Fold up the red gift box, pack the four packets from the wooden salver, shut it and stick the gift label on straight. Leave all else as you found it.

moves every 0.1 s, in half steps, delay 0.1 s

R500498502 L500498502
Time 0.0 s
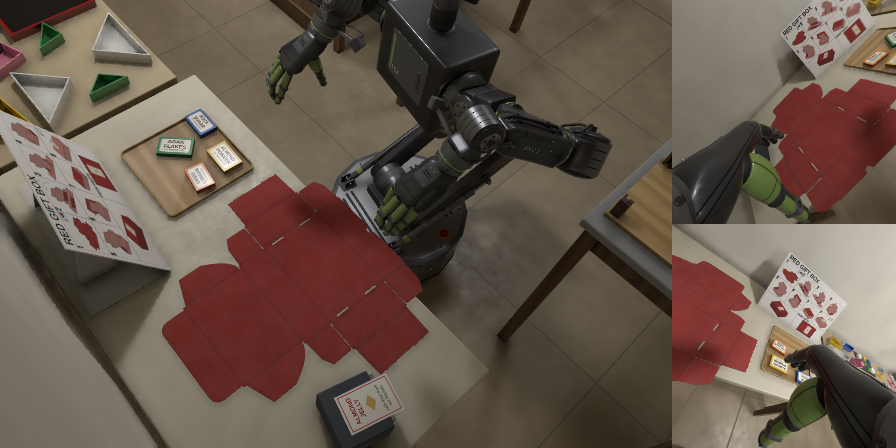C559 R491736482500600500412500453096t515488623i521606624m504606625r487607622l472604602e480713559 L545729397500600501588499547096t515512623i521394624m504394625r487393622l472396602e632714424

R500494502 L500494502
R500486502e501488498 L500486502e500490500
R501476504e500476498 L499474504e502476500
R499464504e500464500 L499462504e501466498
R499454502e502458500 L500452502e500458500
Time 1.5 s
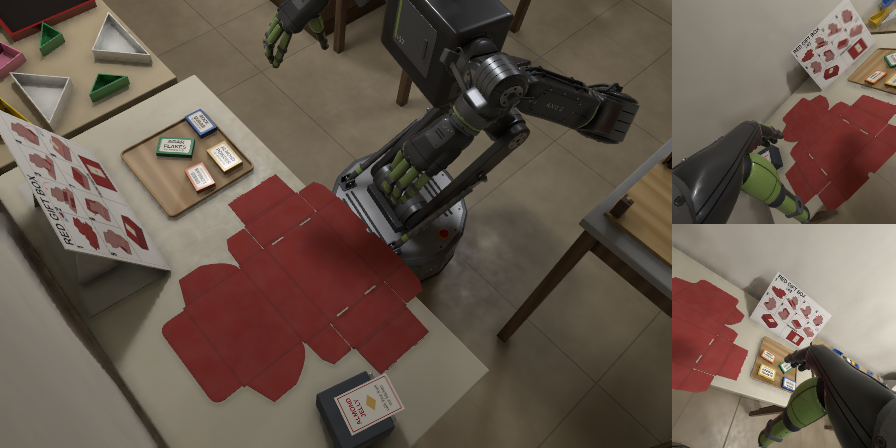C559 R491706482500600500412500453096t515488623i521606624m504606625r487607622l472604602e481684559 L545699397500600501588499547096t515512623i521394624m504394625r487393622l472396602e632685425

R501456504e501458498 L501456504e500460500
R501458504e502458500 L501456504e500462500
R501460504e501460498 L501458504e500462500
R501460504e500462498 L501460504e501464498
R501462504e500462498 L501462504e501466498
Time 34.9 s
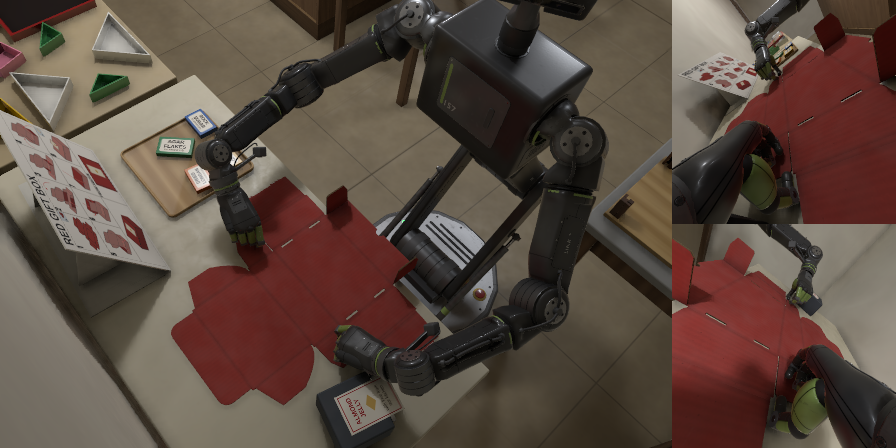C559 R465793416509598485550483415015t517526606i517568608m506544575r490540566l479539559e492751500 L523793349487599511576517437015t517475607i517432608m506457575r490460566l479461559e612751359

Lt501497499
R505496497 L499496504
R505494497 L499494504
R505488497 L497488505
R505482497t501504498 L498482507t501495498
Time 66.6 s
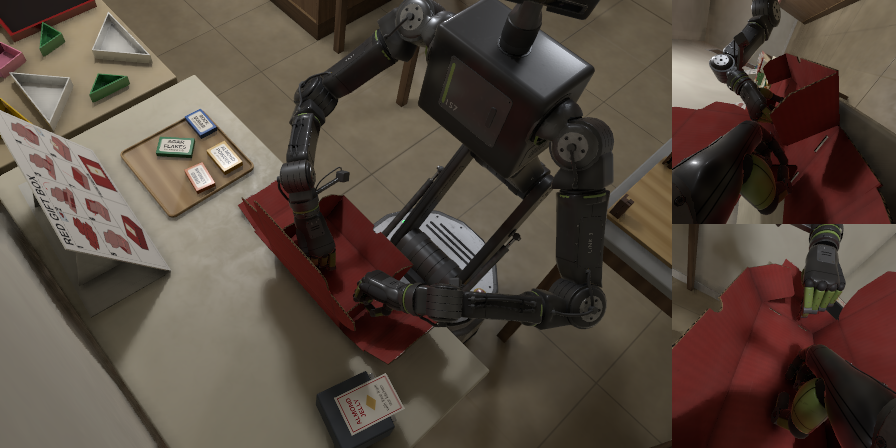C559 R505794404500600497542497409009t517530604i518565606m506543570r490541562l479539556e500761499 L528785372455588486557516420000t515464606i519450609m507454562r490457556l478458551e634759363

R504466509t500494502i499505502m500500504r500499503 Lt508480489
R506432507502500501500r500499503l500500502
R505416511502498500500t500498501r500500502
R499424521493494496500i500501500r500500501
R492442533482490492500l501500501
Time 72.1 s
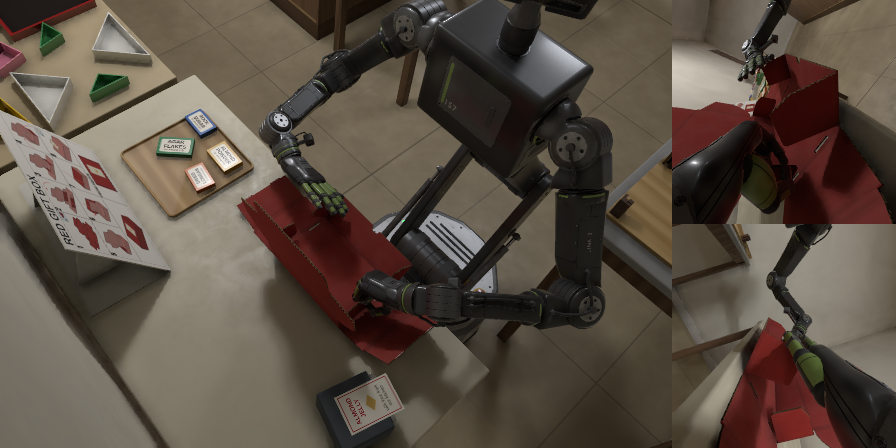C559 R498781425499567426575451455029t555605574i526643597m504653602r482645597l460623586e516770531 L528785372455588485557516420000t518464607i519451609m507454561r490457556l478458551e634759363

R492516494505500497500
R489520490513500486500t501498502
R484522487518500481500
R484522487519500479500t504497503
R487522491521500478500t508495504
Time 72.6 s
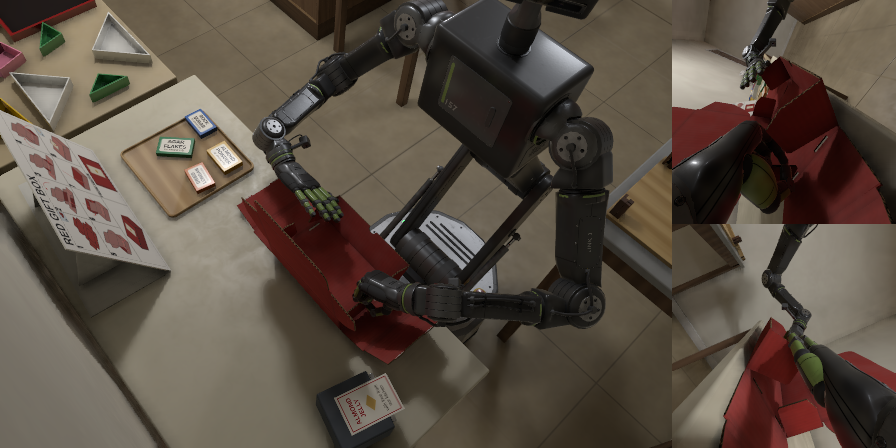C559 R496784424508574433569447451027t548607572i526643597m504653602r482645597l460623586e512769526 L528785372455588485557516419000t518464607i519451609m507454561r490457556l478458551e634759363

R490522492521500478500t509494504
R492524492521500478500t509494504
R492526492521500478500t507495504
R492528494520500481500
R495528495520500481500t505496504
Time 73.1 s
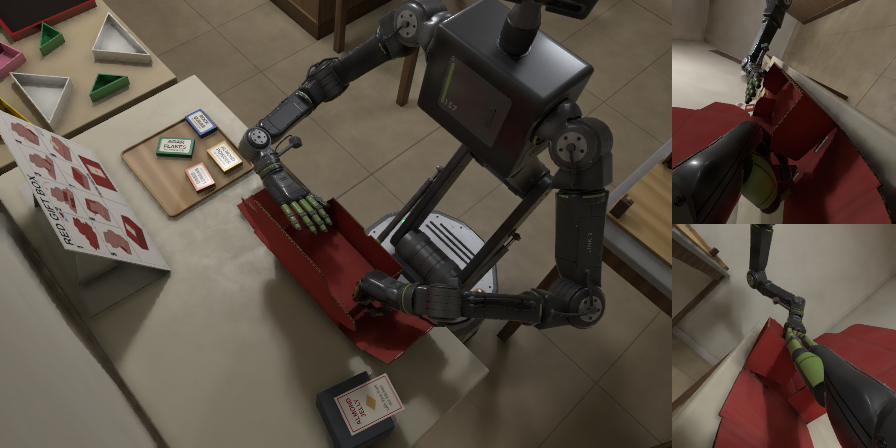C559 R494788422527581448556443440029t554605573i526643597m504653602r482645597l460623586e507767518 L528785372455588485557516419000t518464607i519451609m507454561r490457556l478458551e634759363

R497528495521498478500
R497528495521498478500t505496504
R499526496517500485500t505495504
R501524498t504496503l499498502
R505526497t502497503l498497503
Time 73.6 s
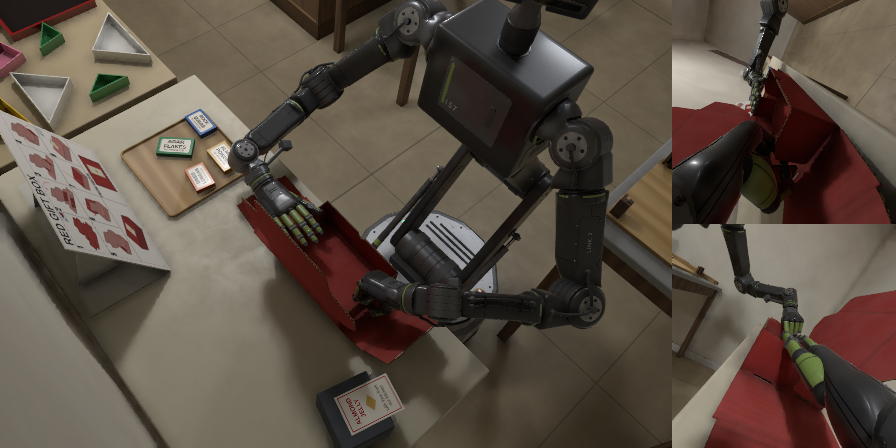C559 R493791421541582460547443432032t558602576i526643597m504653602r482645597l462626582e504765512 L528785372455588485557516419000t518464607i519451609m507454561r490457556l478458551e634759363

R505526497505500497500t504497502l497496504
R504526499t501499502
Rt503498502l497497503
Rt502498502l497497503
Rt501497503l496497503
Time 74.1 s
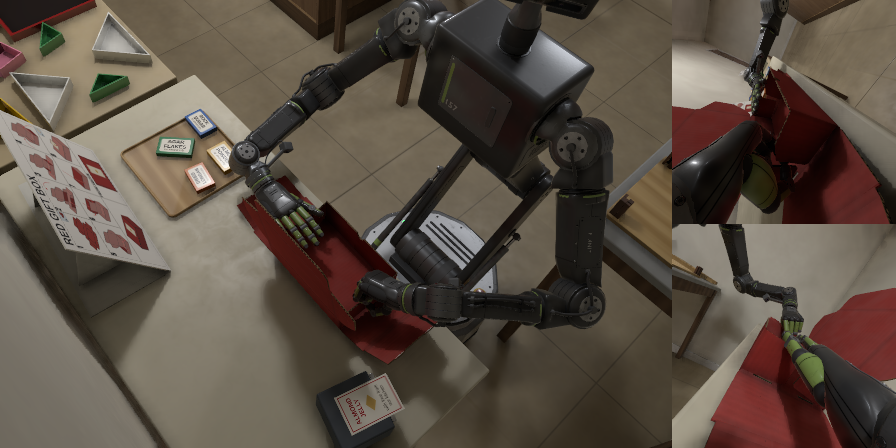C559 R494791420541582460546443432030t557603574i526643597m504653602r482645597l461625583e505766512 L528785372455588485557516419000t518464607i519451609m507454561r490457556l478458551e634759363

R502522501t502497504l497495505
R502524501t502497503l497495506 Lt503489495i502510492m500500501
R502526501t502498503l498495506 L499512496t499500500i500501500
R503528503t502497503l498495506 L499510496t500502500i499498501
Rt503497503l498496504 L497506495t501505501i499496501
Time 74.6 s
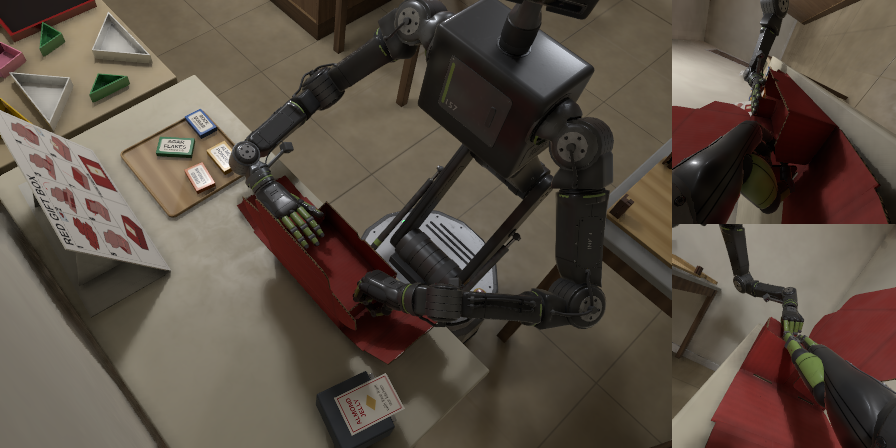C559 R494791420541582459547443432030t555604575i526643597m504653602r482645597l460624584e505766512 L529785373456589486557516420000t518464607i519451609m507454561r490457556l478458551e634759363

Rl498496505 L495488495t500511500i498484500m500500502r500501502l500501501
Rt504497502 L495462495t499513501i498483499m499503506r500503503l501502505
R503528503l498496505 L499436496503500497500t499507500m499503508r500501505l500501503
R503530505l498494507 L507418494509500494500t499500499m499500506r500501503l501501505
Rt504497502 L514422490516500488500i500499499m500500506r500499504l500501504
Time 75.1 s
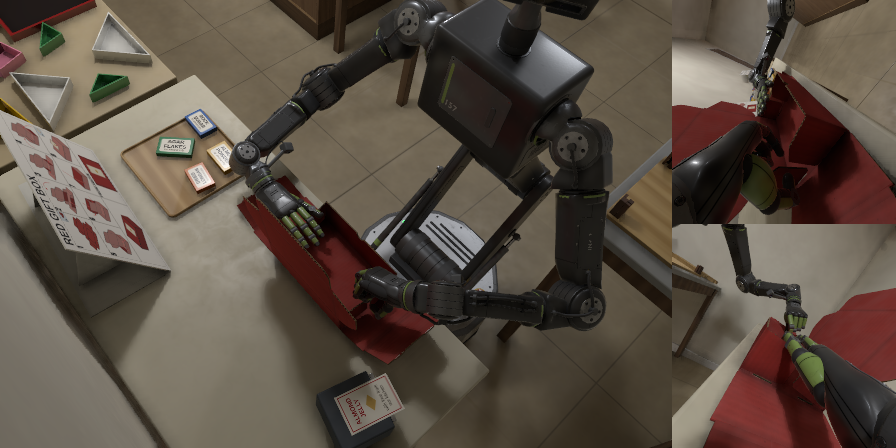C559 R494791420540582459547443433030t555604575i526643597m504653602r482645597l460625582e505766512 L529776372458590488558517420017t517477608i517433608m506457568r490459560l478460555e632754359

Rt505497502 L521444486522502482500m500500505r500501505
Rl498494507 L526462481528502479500t500499500r500501505l500501502
L528470479529500476500r500501503l501500501
Rt502498502 L532474473528502479500l501500501
L544478460527502483500
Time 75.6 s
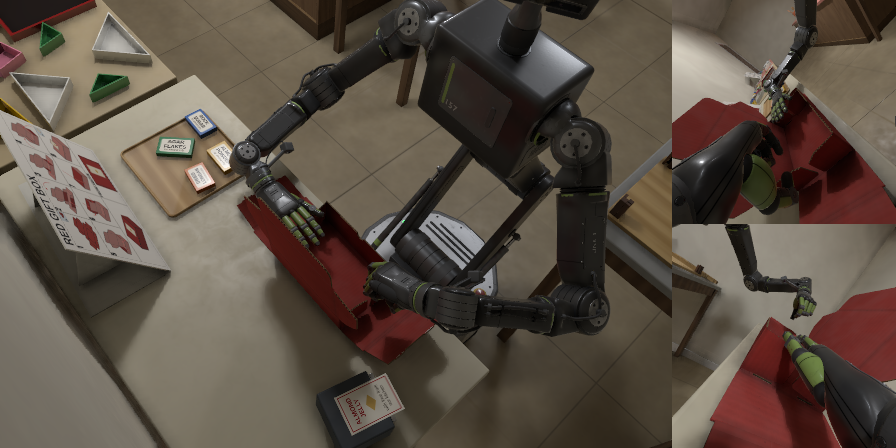C559 R494791420540582458547443433030t557603574i526643597m504653602r482645597l460625583e505766512 L537763368474596509561524424015t517474607i517432608m506456574r490460566l479461559e630748355

L554486443522502490500
Rl498493507 L561494429516500498500
Rt501498502 L558500434509500504500
L541500450505500505500
Rt501498502l498493506 L523500469
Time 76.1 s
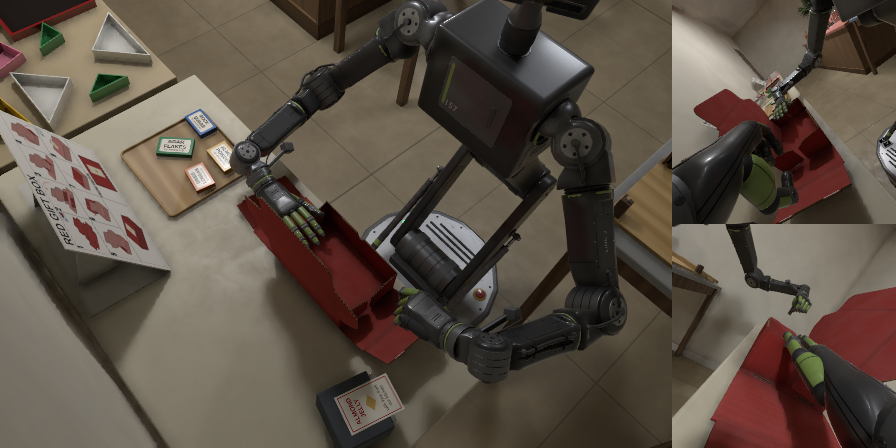C559 R494791420540582458547443433029t554604574i526643597m504653602r482645597l460622585e505766512 L552760353478594525561533428014t517474607i517432608m506456574r490460566l479461559e638744354

Rt505497502 L507500488
Rl498493506
Rl497494506
Rt503497503
hold
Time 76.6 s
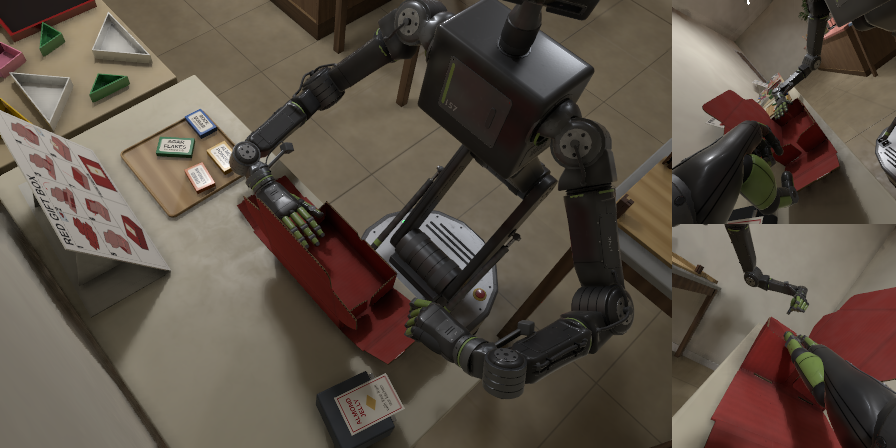C559 R494791420540582459547443433030t555604574i526643597m504653602r482645597l460621587e505766512 L555760350477594525560534428014t517474607i517432608m506456574r490460566l479461559e639744353

Rt502497503 L496500501
Rt501498503l498495505 L494500501
hold
Rt501498503
Rt499498503l498495505
Rt498499503
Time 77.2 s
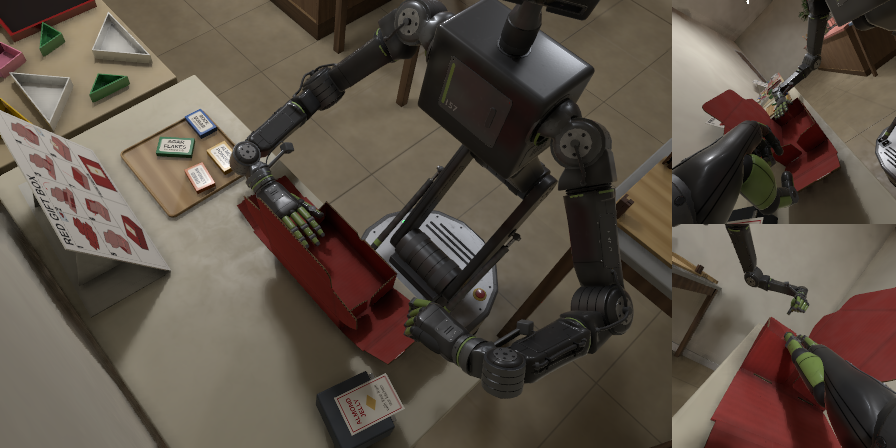C559 R494791420540582458547443433029t554604574i526643597m504653602r482645597l460621587e505766512 L554760350477594525561534428014t517474607i517432608m506456574r490460566l479461559e638744353

Rl498496505
Rt499499502
Rl498496504
Rl497496504
Rl497496504 L496500499
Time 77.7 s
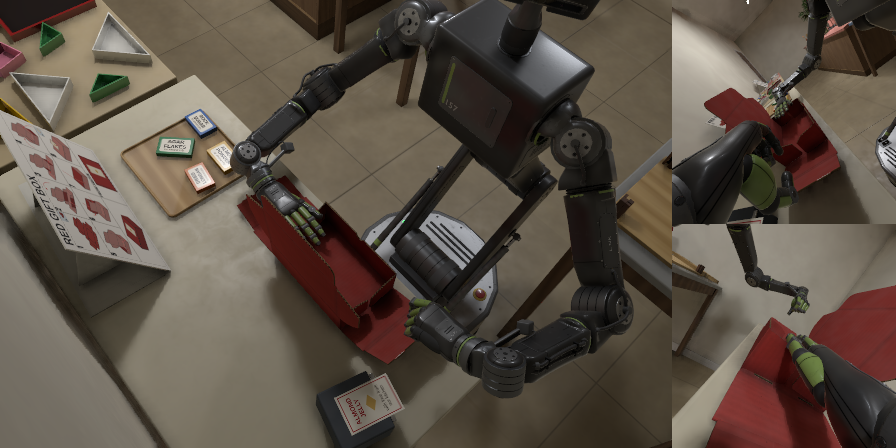C559 R494791420540582458548443433028t549605575i526643597m504653602r482645597l461622586e505766512 L554760350477594525560534428014t517474607i517432608m506456574r490460566l479461559e638744353

R501530504513500493500t501499502
R503532505514500490500
R503532505514500488500
R503534505514502488500t501499501l497494506
R501534506514502490500l497494507
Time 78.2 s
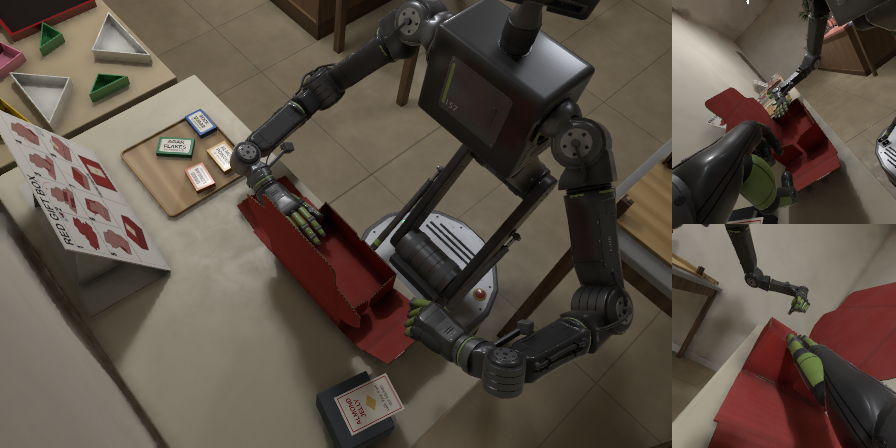C559 R494792420542581460547443433028t549605575i526643597m504653602r482645597l461624583e505766512 L554760350477594525560534428014t517474607i517432608m506456574r490460566l479461559e638744353

hold
R501534504514500490500l496493508
Rl495493508
L494500500502500500500
Rl495492508
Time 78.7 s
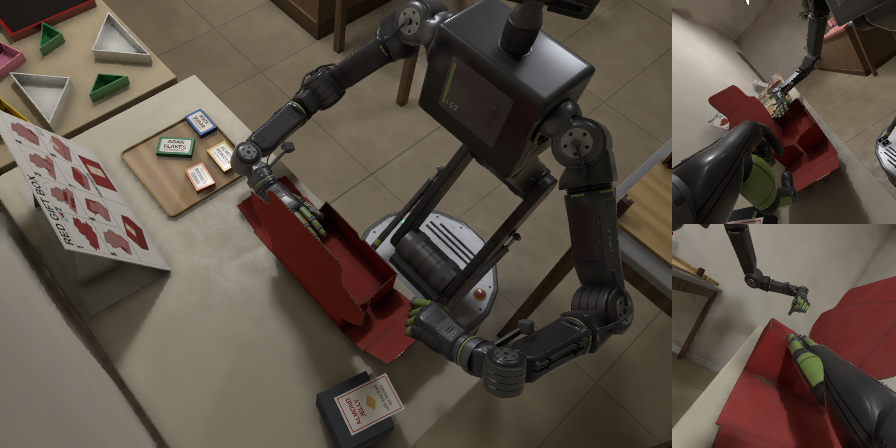C559 R495792420542582460547443433028t549606574i526643597m504653602r482645597l461626582e505766512 L554760350477594525560534428014t517474607i517432608m506456574r490460566l479461559e638744353

Rl494492508
Lt500501502i500498504m500500502
R499534504l494491508 Lt501508511i500489513m499498516
Lt501522517i502475517m498480539
Rl495491508 Lt500530514i503467511m499457546
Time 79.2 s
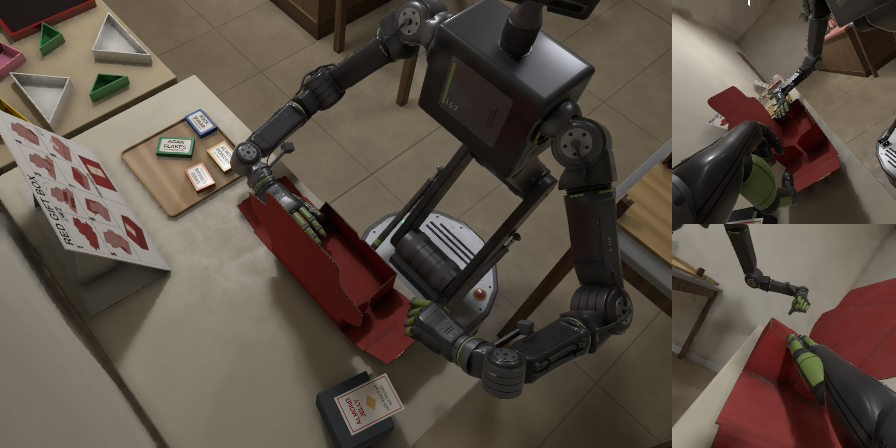C559 R495792420542582460547443432028t549606574i526643597m504653602r482645597l460623585e505766512 L554760350477594526560535428023t518478614i517425617m506456584r490460566l479461559e638744353

Rl495491508 Lt500530506i505475504m501447533
Lt498518500i505488499m502459513
Lt497509498i504497499m502475501
hold
Lt499501500
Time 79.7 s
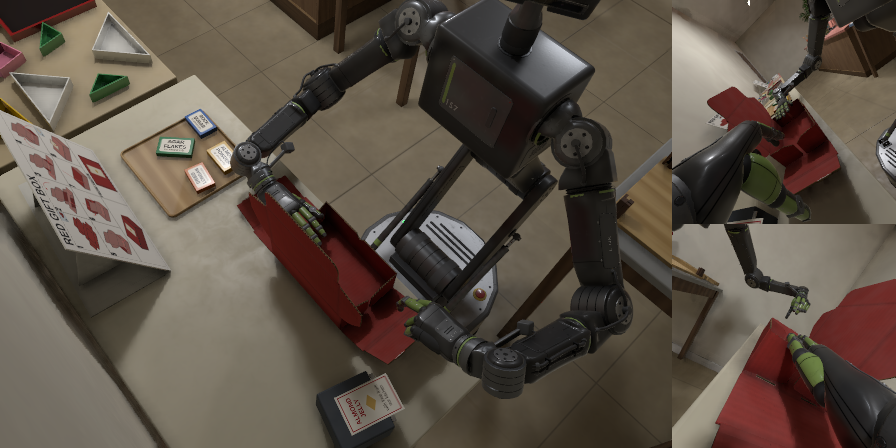C559 R495792420542582460547443433028t549606574i526643597m504653602r482645597l460621586e505766512 L554760350477594526560535428096t516512623i523398626m506397625r490460566l479461559e638744353

hold
L499502496t500482502i500509500m500513501
Rl496493507 L506504490500500502500t500483502
L511508485503500503500t500486500i500509499m500512500
L515510480505500503500t500490499i500508499m500511499
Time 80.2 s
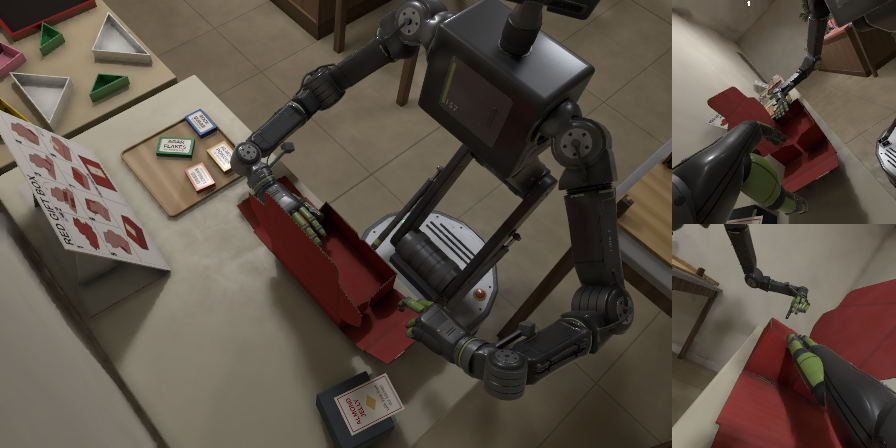C559 R495792420542582460547443433028t549606574i526643597m504653602r482645597l459622586e505766512 L556761349476593526560536428076t515497625i523407626m507406626r490460566l479461559e639744354

Rl497493507 L518512475505500503500t500488500i500511500m500512500
L520510474505500503500t500487500i500512500m500512500
Rl497494507 L519512477505500503500t500488500i500512500m500512500
Rt501498502 L517516477505500503500t500501500i500503500m500504500
Rl496493507 L515520480505500503500t500493499i500504500m500505499r500500499l500500499
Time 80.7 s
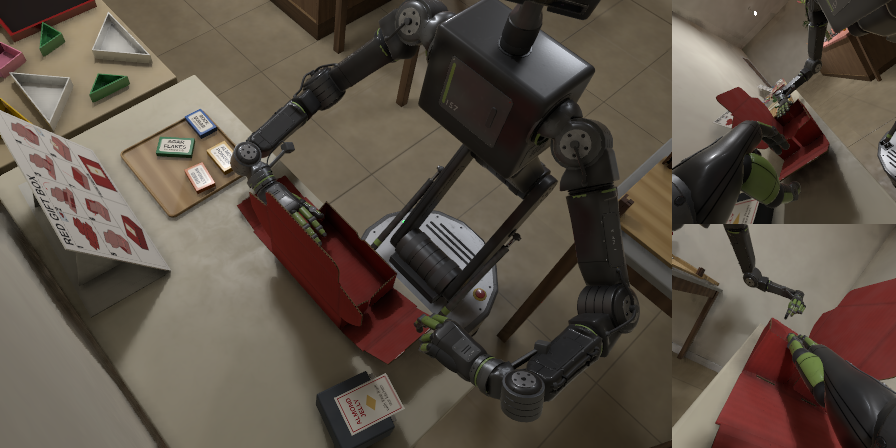C559 R495792420542582460547443433028t549606574i526643597m504653602r482645597l460624584e505766512 L562764343473591531559541430043t515481624i523423625m507423625r490460566l479461559e642745354

Rl496493507 L511526485505500503500t500498500i500505500m500505500r499500500l500500501
Rt502499503l495493507 L504532491r500500501
Rt503498503 L497534497502502501500t500494499i500504499m500503499r500499500l501500500
Rt502498502l495492507 L494536501t501480495i499509498m499509497r500500497l500500498
Rt502498502l495491509 L490536502502500500500t500496500i500503500m500503500r500500499l500500499
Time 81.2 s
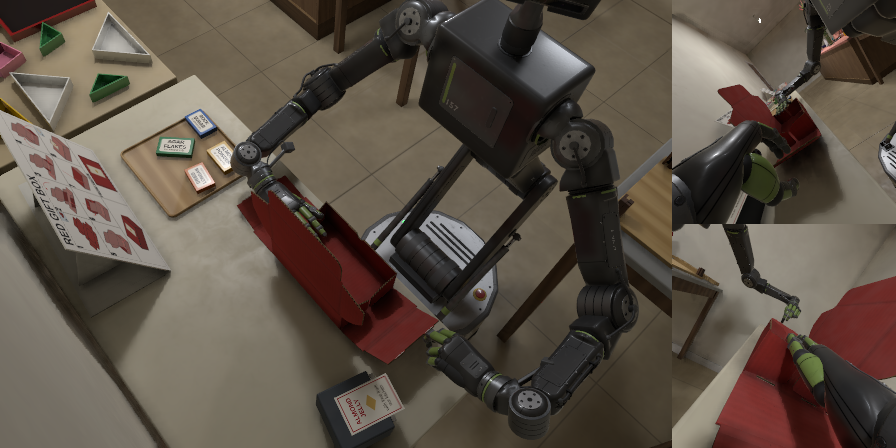C559 R495791420542582460547443433028t549606575i526643597m504653602r482645597l460625583e505766512 L565771341470589534557546431032t515476624i523429625m507429624r490459566l479461560e642747356

L490534502t500506502i501498501m500498502r500500501l500500501
Rt503498502 L493534504i501495501m500495502
Rl494493507 L493532504502500501500t500507501r500500501e499506504
L492528502
Rl494493506 L484518510502500501500
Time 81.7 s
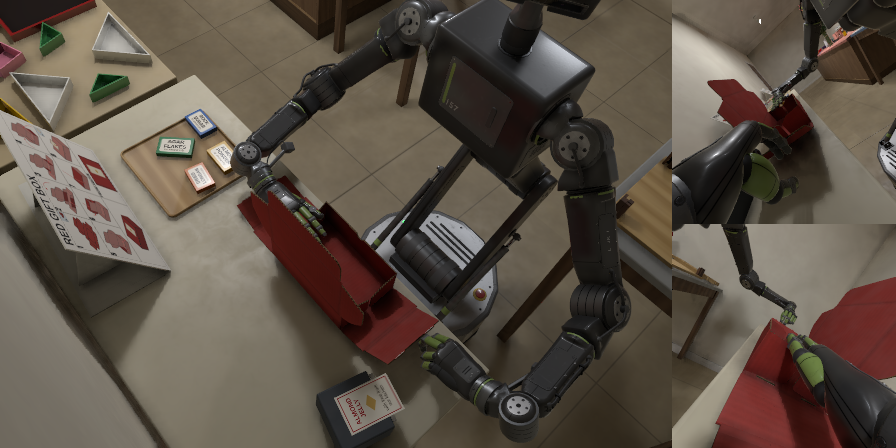C559 R495791420542582460547443433028t549606575i526643597m504653602r482645597l460624584e505766512 L564780342469588536557547432035t515478625i524428625m506428625r490460566l479461560e640750357

L469506526503500503500
Rl495491509 L460500539508500506500
Rl494492508 L458502546513500509500
Rl494491508 L455502544513500511500
Rl494492506 L455492544516500513500
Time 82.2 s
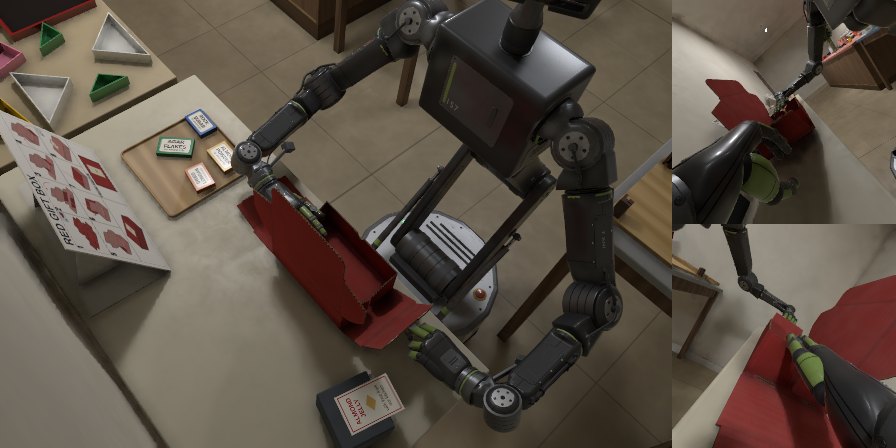C559 R495791421541582460547443433028t550605575i526643597m504653602r482645597l461623586e505766512 L556781351464583542553555436035t515478624i524428625m506429625r490460566l479461560e638756361

R497536503t501499501l494493505 L457484544518500514500m500499500
Rl494493505 L456478546516500513500
Rl495494505 L456478546513500511500
Rl495495505 L458478546511500510500m501498500e489516513
Rl496495505 L461478541510500508500e488512511
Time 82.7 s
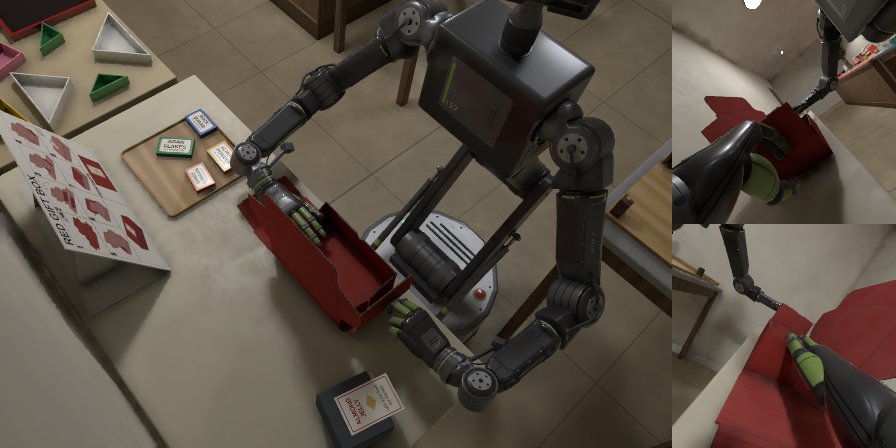C559 R495792420542582460547443432028t549606574i526643597m504653602r482645597l459621586e505766512 L544776364455572553546570445035t515478624i524428625m506429625r490460566l479461560e634761366

Rl497495505 L463478540510500506500e486514512
L464484538e486512510
Rt501498502 L467494533500500500500m499500500
R500534506l497495506 L471500526493500496500i500497501
L475508523484500487500i500495501
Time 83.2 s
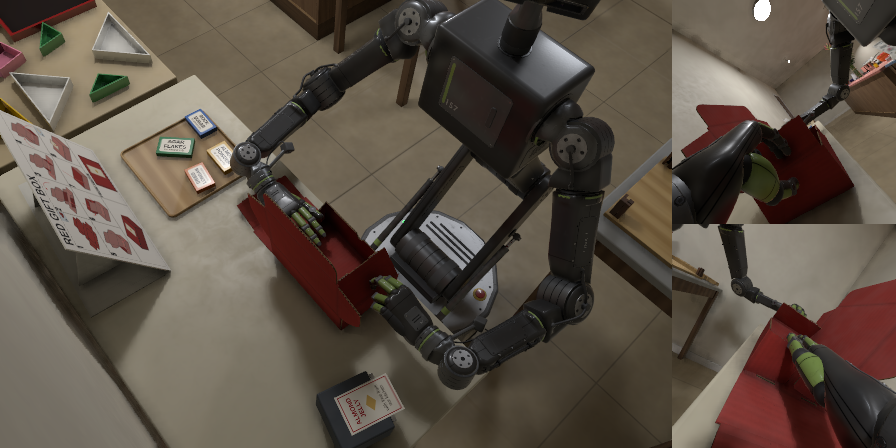C559 R495792420542582460547443432028t549606574i526643597m504653602r482645597l459623584e505766512 L536771374452568556543573448034t515478624i523432624m506428625r490460566l479461560e630764368

Rt502498503l498494507 L480512517481500482500i500494502
R499534504l498492509 L486510510479498483500
Rt503498502l498491510 L489510507479498483500i500499500
Rt502499502l497490510 L491508504481500482500i500502499m500499501
L491508504481500480500m501499502
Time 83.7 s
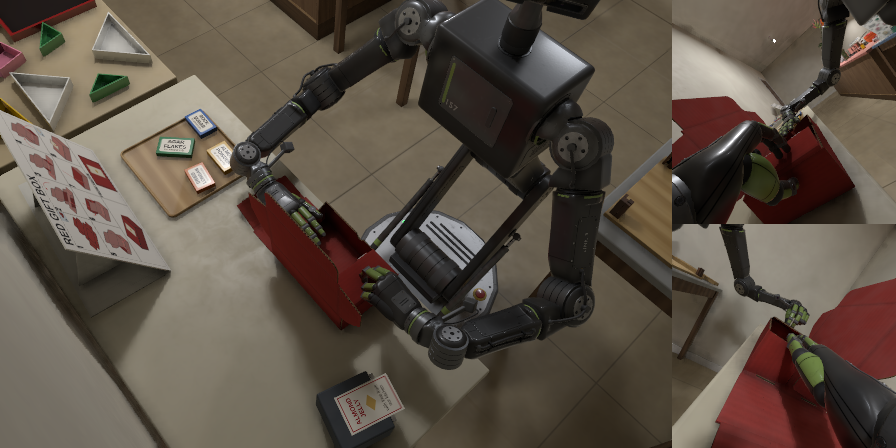C559 R495792421542582460547443432028t549605575i526643597m504653602r482645597l460624584e505766512 L534773377463583543553557437036t515478624i523426626m506428624r490460566l479461560e629760364

L491508504479500481500
Rt502498501 L491508504479500481500
L491508504479500481500
Rt501498501 L493510504478500485500m500501500
Rt503498502 L495514503473498492500
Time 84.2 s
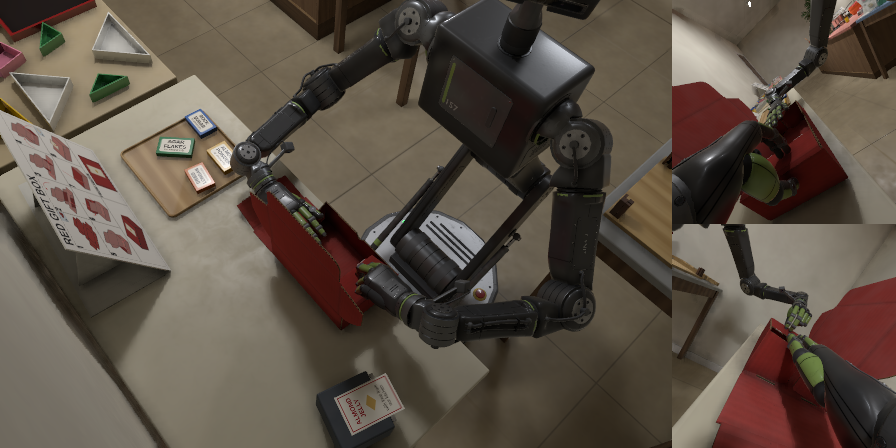C559 R495792421542582460547443433028t549606574i526643597m504653602r482645597l461621587e505766512 L533775378478594525560533428036t515479624i523428625m507427626r490460566l479461560e626755360

Rt502499502 L497516503473498499500t500499500m499501500
Rt503498502l495493506 L497514503473498501500
Rt501499502 L497518505471498499500
Rt502499502l495494505 L498520509467496498500m500501500
Rt502499502l495495505 L498516509473496499500i500501500
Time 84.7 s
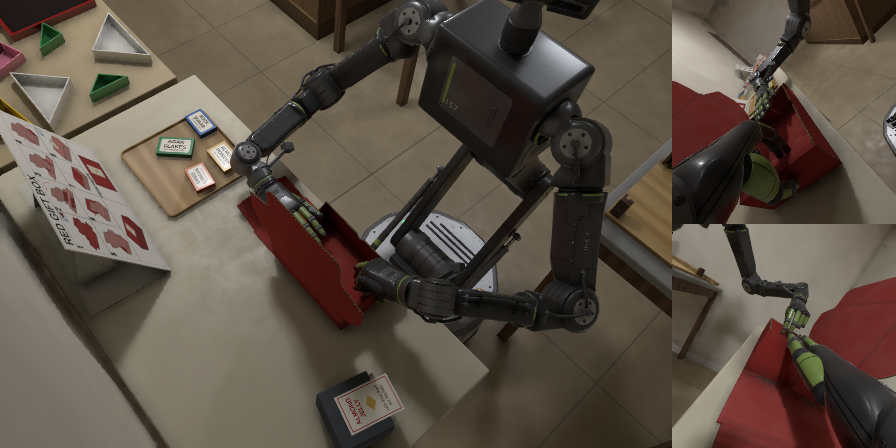C559 R495792421542582460547443432028t549606574i526643597m504653602r482645597l461621587e505766512 L533779379479598498563512423035t515478624i523428625m506428626r490460566l479461560e627753359

Rt502498502 L499508504
Rt499499502
Rt501498502l496493507
Rt503498502
hold
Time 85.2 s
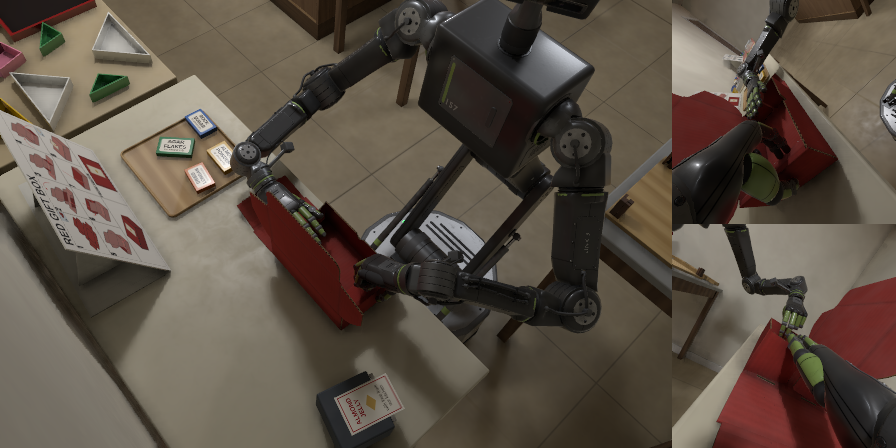C559 R495792421542582460547443433028t549606574i526643597m504653602r482645597l460623585e505766512 L533780379479597489564505423036t515479625i523428625m506428626r490460566l479461560e628753358

L498508500495500497500i501500501m500506500
Rt503497502 L499512502483498492500i500499500
Rt504497502 L498514500479496489500t501493499i500503500m500503499
L498510499483494488500t501492498m500502498r500500498l500500498
Rt505497502 L497506497487494489500
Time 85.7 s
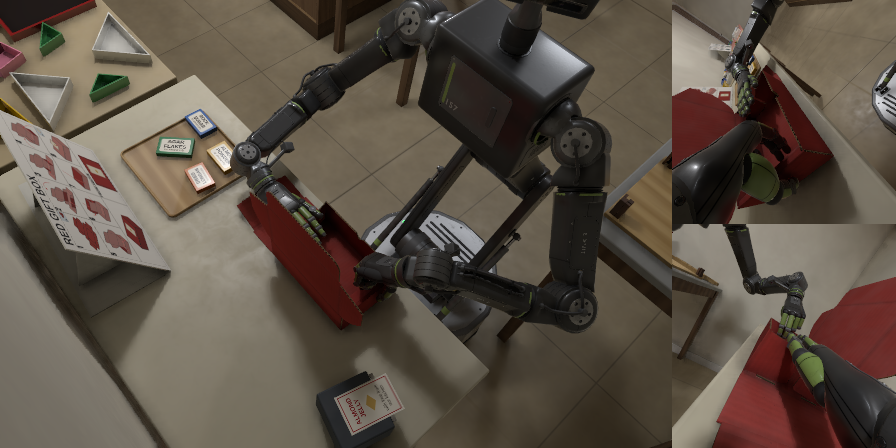C559 R495792421542582460547443432028t550605574i526643597m504653602r482645597l460623585e505766512 L534782379485596476566491425030t515475624i524429626m506432625r490460566l479461560e625753358

L499506494492496492500t501493499i500504499m500504499r500500497l500500498
Rt504498502l496492508 L499504494495498495500t501493499i500504499m500504499l500500498
Rt503498502 Lt501493499i499504499m500505499
Rt502498502 L499502496t501493499i499505499m500506499r500499499
Lt501492498i499505499m500506498r500499499l501499499
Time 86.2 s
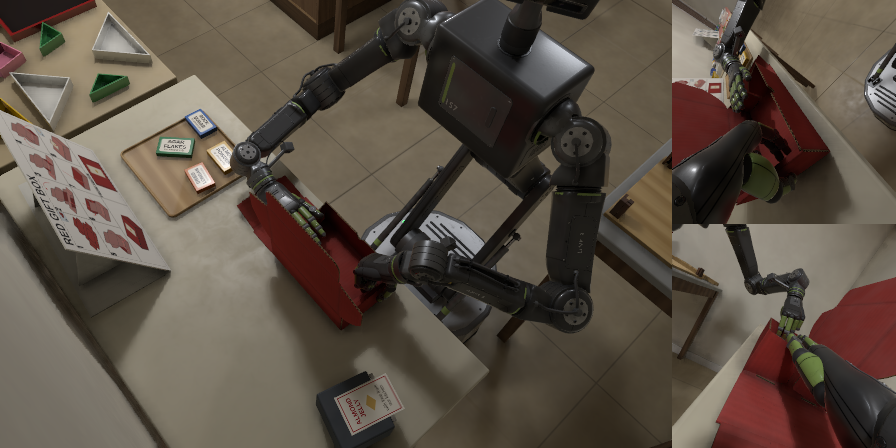C559 R495792420542582460547443432028t550605574i526643597m504653602r482645597l460623585e505766512 L535782378490595471567485427023t515471623i523432625m506434625r490460563l478461557e623752358

Rt502498502 L499500496502502501500t501491498i500506499m500507498r500499499
Rt502499502 L499500496507502504500t501490498i500506499m500507498r500500499
Rt501499502 L501500496510504508500t501489498m499508498r500500499l500500499
L500498494513504509500t501487497i499507498m499509497r500500499
Rt501498502 L500498494513504511500t502486496i499509498m499510496r500500499
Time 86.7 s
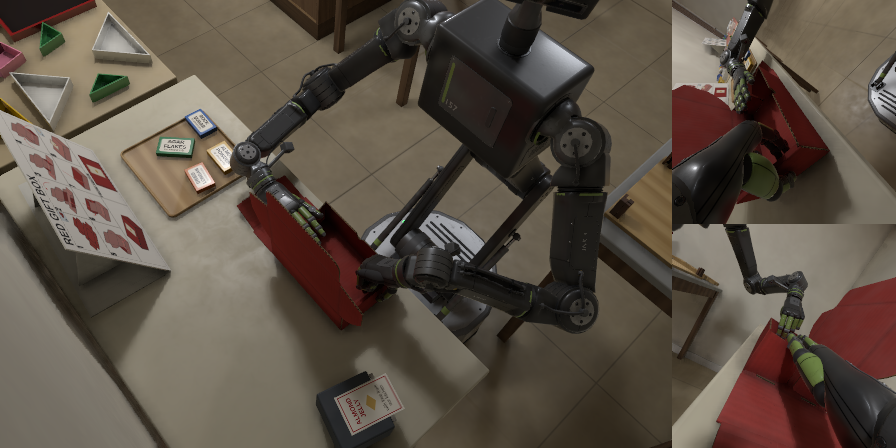C559 R495792421542582460547443433028t549606574i526643597m504653602r482645597l460623585e505766512 L535782378484596478566494425018t515468624i523434625m506436625r490459561l479460555e627752358

Rt502498502 L501500496513504511500t502485495i499509498m500511496
L499500496510504508500t502484495i499509498r500500499l500500499
Lt502483495i499510497m500511496
Rt502498502 Lt502482494i499511497m499512495
Lt502481493i499512496m499513494r500499499
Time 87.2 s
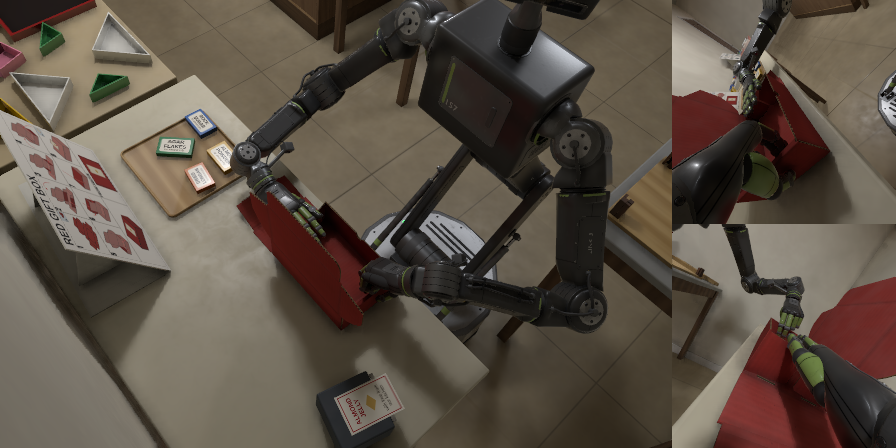C559 R495792421542582460547443432028t549606574i526643597m504653602r482645597l460623585e505766512 L535782378478596485564503423016t515467623i524435625m506437625r490459560l478460554e631753358

L498500499t502480492i498513496m499514494
Rt502499502 Lt502479492l500499499
Lt502478492i498514496m500515494r499500499
Rl496493507 Lt503477491m500515493
L498500499505502505500t503476490i498515495m499516493
Rt502498502 L500500498510504508500t503474489r500500499
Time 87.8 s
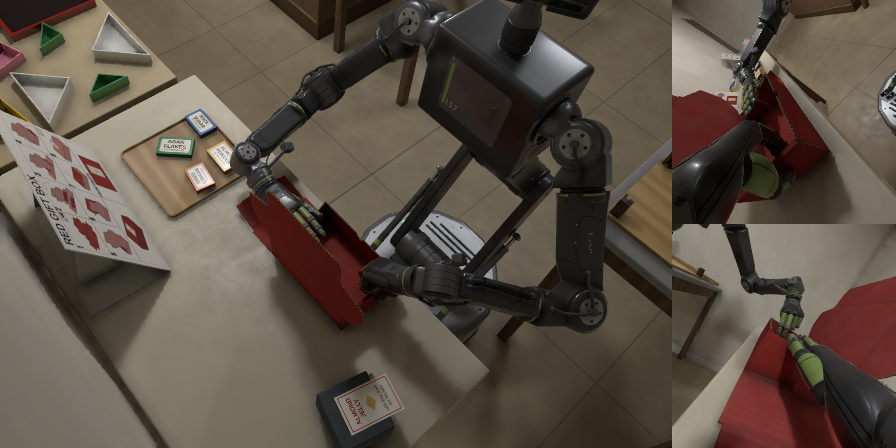C559 R494792421542582460547443433028t549606574i526643597m504653602r482645597l460623585e505766512 L535782378477596486564504423015t515467624i524436625m507437625r490458559l478459553e632753358

L499498496513504511500
Rt503497502 L499496496513504511500t503473488i498516494m500516492r500499499l501500499
L498498499510504508500
Rt503498502 Lm500516491r500499499
Lt503476490i498512495m499514493r500499498l500499499
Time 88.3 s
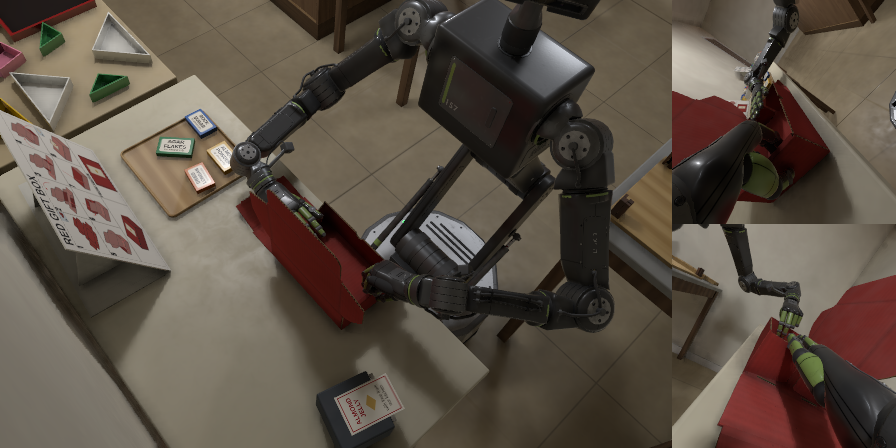C559 R495792420542582460547443432028t549606574i526643597m504653602r482645597l460623585e505766512 L536781377469595496560517422008t515463622i523440624m506441624r490458558l479459553e635754359

Rt502499502 Lt503476489i498511496m499513493
Rt502498502 Lt504474488
Rt503498502 L492506502492496494500t503476489i499511496m500514493l500500499
Rt504497502 L490514502482492484500t503480492i499509497m500512495
Rt503498502 L490516502484494485500t502484494i500507497m500510495
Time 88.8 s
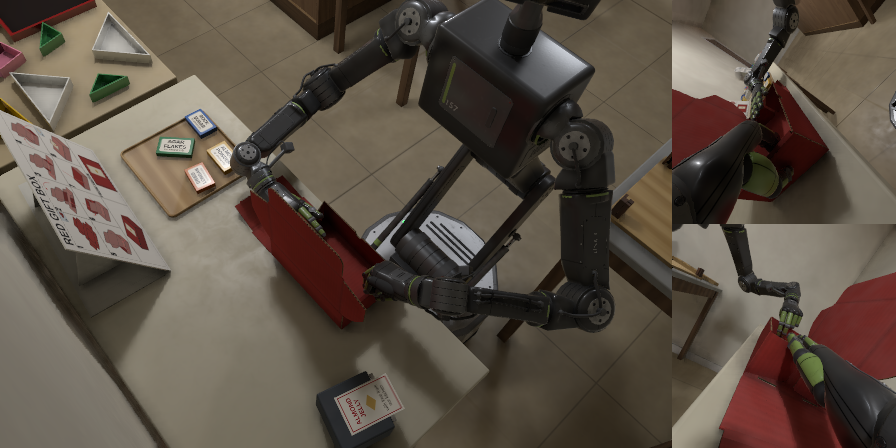C559 R495792420542582460546443432028t550606574i526643597m504653602r482645597l460623585e505766512 L536782377474596490563509423004t515461622i523443624m507443623r490457556l478458551e633753359

Rt504497502 L492520502492498492500t501486495i499505498m499508496
Rt504497502 L494526500t501487496i500504499m499507497
L496528499t501487496m499506498
Rt503498503 L496530499t501487496i500502500
L496530499t502486495i499503499m500504499
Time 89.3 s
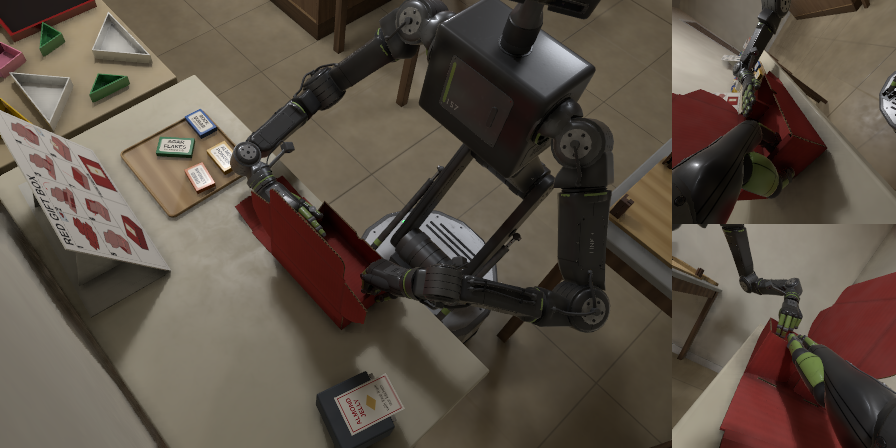C559 R495792421542582460546443432028t549606574i526643597m504653602r482645597l460623586e505766512 L535783378476596486563505423005t515463623i523443624m506444623r490457556l478458551e632754359

L498530499t502487495i499502499
Rt504497502
Rt505496502 Lt502487496
Rl496494506
Rt507496503 Lt502489497m499503499
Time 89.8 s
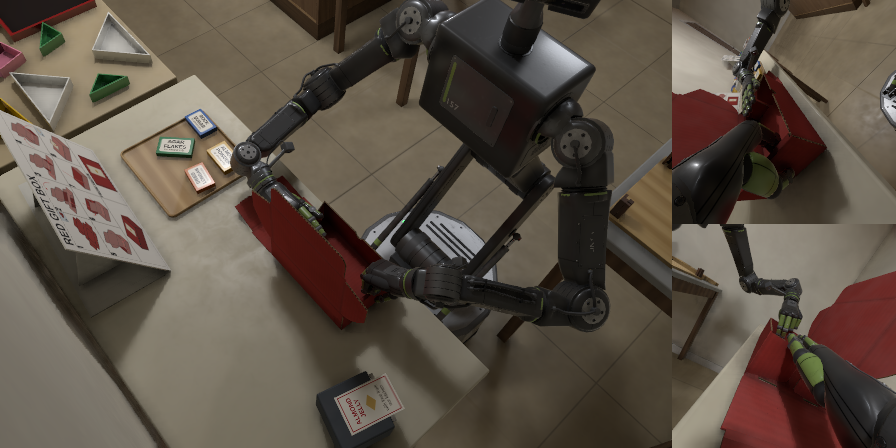C559 R495792421542582460546443432028t548606574i526643597m504653602r482645597l460622586e505766511 L535784378475596485563504423005t515463623i523443623m507444623r490456555l478458551e632754359

R498520500511502493500t506497503 L496524499t501495499i500501500m500501500
R495500497507502496500t507497503 L496518501501500498500t500500499i500499500m500499500
R485474500506500499500t503498502 L496510501500500500500t500502500i500497500m501497500
R477446506502498501500l498497503 L497504503500500500500t500503499i500495500m500495500r500500501
R470432522501498506500t500501499l501500500 L499482502500500500500t500503500
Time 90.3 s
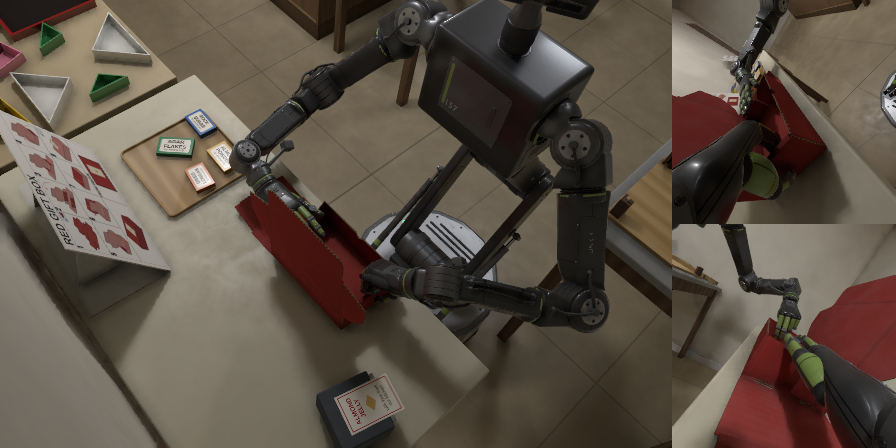C559 R493788420541583461547445431031t554603577i526643597m504653602r482645597l457617591e503764513 L535784378475596485563505423010t515467623i523442623m507442623r490456555l478458551e632754359

R465438542504498509500t502501498l503505495 L501456504m500497500
R463442550507496511500l503505494 L492434510503496495500
R462444553507496511500 L481428521507494488500t500502501i500498501m500497501r500501502l501501502
R459446550505496511500l501502498 L464444530514490482500t500501500m500497501
R459450550505496513500l500501499 L452470537517488477500l500501501
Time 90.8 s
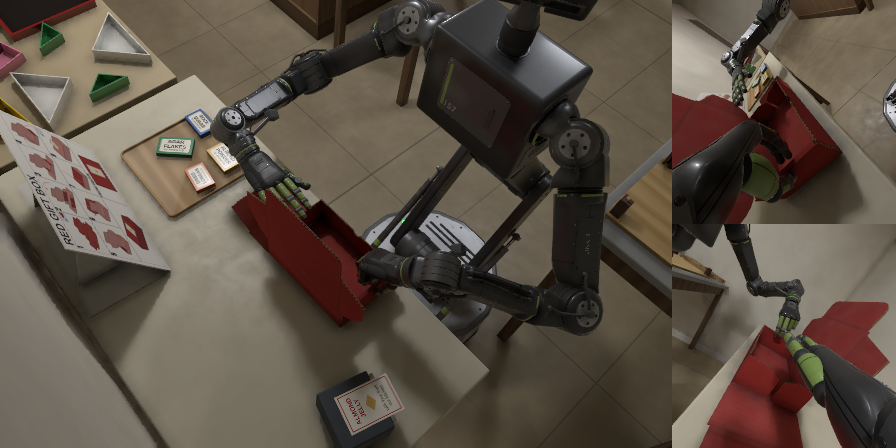C559 R482772432534588466554453430030t556604575i526643597m504653602r482645597l460622586e495755519 L531770381481597488566504425018t515470623i523437624m507437624r490457557l478459552e621750356

R459452551507496513500t501500500 L450502539517488477500t500502501i501498501m500498501r500502503l500501504
R460458553507496513500 L454526538515488478500i501497501m500498501r500501503
R463488550507496511500 L468556529511490485500t500502501m500498501
R468528543506498509500 L484582517t500501500i500498500r500500502
R477544533505500505500t498501500 L496580507m500499500r500500502l500500502
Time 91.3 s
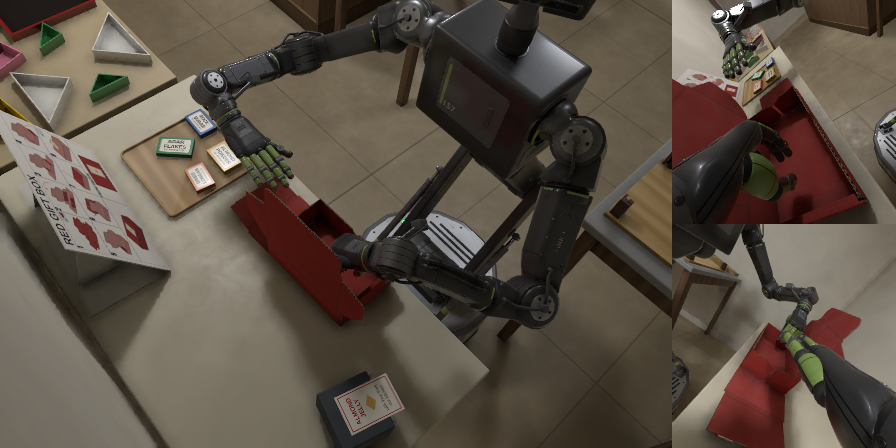C559 R470764446525593472561463430030t557603575i526643597m504653602r482645597l460623585e492748525 L520778390500600500573500432024t515473624i524434625m507434625r490459561l478460556e607753362

R486540520505500503500e501498506 L499560504t500501500i500499500
R494524510 L500532502r500500502
Rt501500500 L502510500r500500502l501500502
L502500500r500500502
L502500500500500500500r500500502
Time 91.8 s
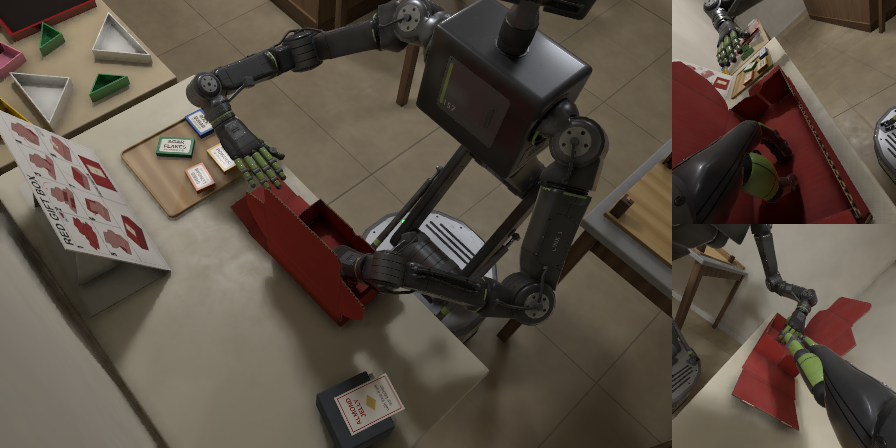C559 R467772450523594475562466429030t557603574i526643597m504653602r482645597l460623585e492748526 L519789391499600500573500432025t515473624i523433625m507433625r490459564l478460559e608756364

Rt499500500 Ll500501501
R502498500t498501500 Lr500501501
hold
R504496499t500501500
Rt500500499
Rt501500500
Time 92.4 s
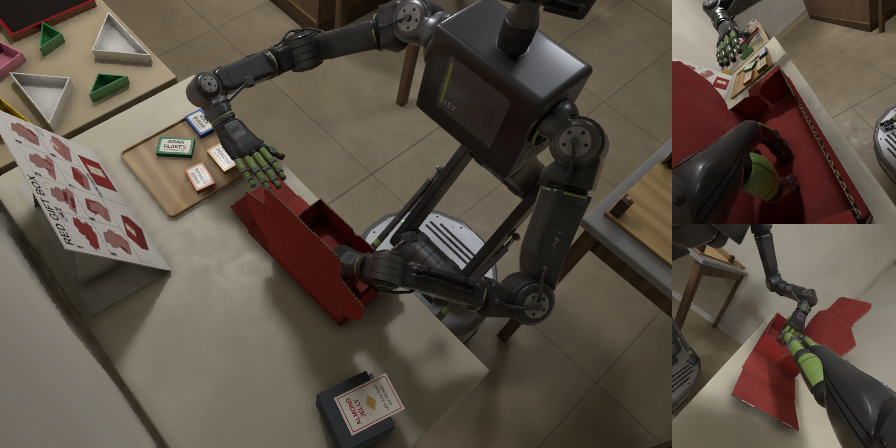C559 R467772450523594475562466429030t557603574i526643597m504653602r482645597l460623585e492748526 L519789391500600500573500432026t515474624i523433625m507433625r490460566l478461560e608756364

Rt499500500
hold
L504504499
L504512499
L504518499
L504522499
Rt501500500
Rt500500501 L504524499
